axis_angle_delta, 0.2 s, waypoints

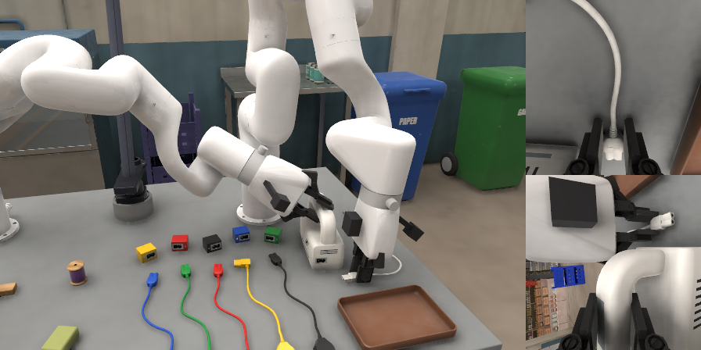R 257 425 115, 32 81 -48, -3 -50 -87, 27. L 353 493 27, 1 -12 -99, 100 6 0, 19. Camera 987 201 525, -91 13 -40, 15 99 0

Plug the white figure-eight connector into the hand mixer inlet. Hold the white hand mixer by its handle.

right position: 0.0 0.0 0.0; rotation: -0.76 0.58 -0.30 0.1; gripper: 0.0
left position: 0.0 -0.2 0.7; rotation: 0.00 0.00 -1.00 3.8; gripper: 0.0
